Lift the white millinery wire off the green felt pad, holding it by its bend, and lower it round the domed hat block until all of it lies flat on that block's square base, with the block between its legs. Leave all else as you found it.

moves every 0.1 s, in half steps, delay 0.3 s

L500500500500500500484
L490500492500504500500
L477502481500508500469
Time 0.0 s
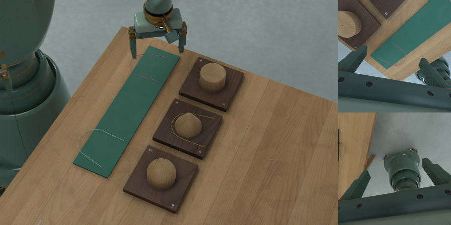C554 R392765457500600501402500482110e320711444 L492771498499600500402499483110e504697567

R498498501 L460506467500514500500
L447510454500520500500e536568439
L444510453500522500484e539596434
L457508464498516501500e523570446
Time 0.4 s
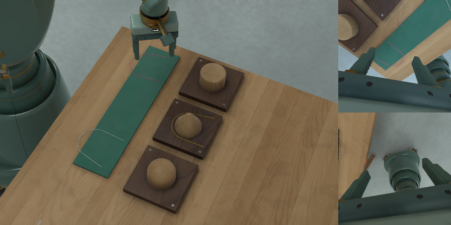C554 R392765457500600501402500482110e320711444 L487772495500600500401500488078e507701562

L470506473498510501500
L471506477500510500500
L469506475500512500500
R500500500 L470504473498512501500
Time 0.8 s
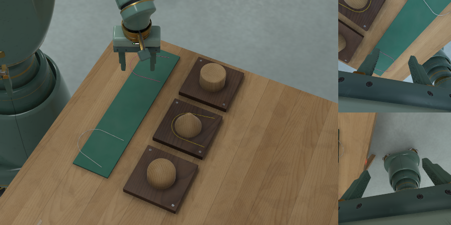C554 R392765457500600501402500482110e320711444 L478774487500600500400500500062e512712551

L464508466498514501484
L443516449498522501500
L425526433498530501485
L417534427498534501500
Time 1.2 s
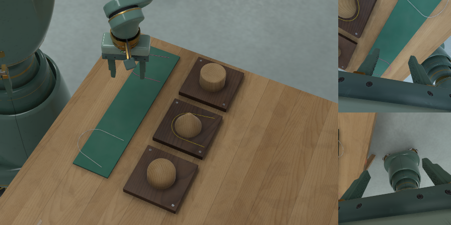C554 R392765457500600501402500482110e320711444 L472776481500600501400500509045e509701539

L417542429499534502484
L423552433497534503500e450514387
L431560442497532503500e453534401
L449566455497528503500
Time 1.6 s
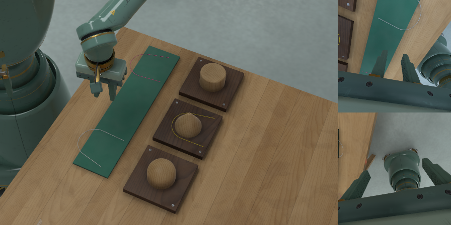C554 R392765457500600501402500482110e320711445 L455783467500600502405500531014e498693512

L468562471498524501500
L484548486498518501500
L492532494498512501500
L499514498
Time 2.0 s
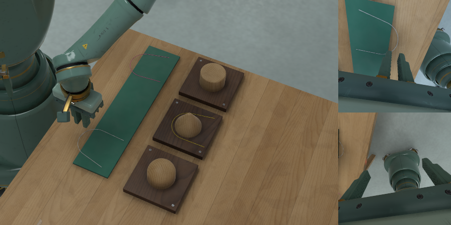C554 R392765457500600501402500482110e320711444 L444797458499600502413499549014e490700495

hold
hold
hold
hold
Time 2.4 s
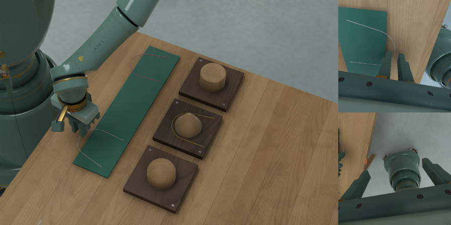C554 R392765457500600501402500482110e320711444 L443801457499600501416499554014e489703493

L501514502
L501528504498498501500
L501528504
L499516504
L499506502
